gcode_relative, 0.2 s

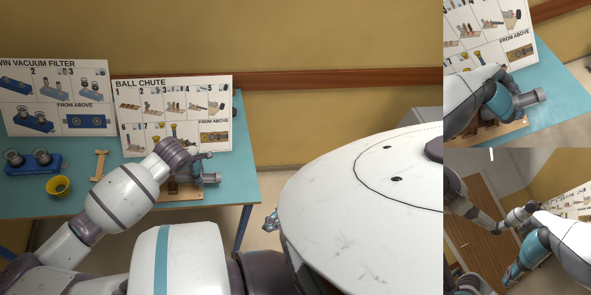R 187 -75 1005, -52 79 -32, 70 61 38, 119, tips 21 -14 152, 30 130 154, 6 130 154. L 503 136 864, -23 -27 -93, -97 0 24, 32, tips 22 -28 153, 30 -82 154, 6 -81 154. Base. Camera -41 171 1803, 57 -11 -81, -12 -99 5

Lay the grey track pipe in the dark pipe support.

T2 G91 G1 X0.4 Y4.0 Z0.6 A0.0 B0.0 C0.0 S18.0
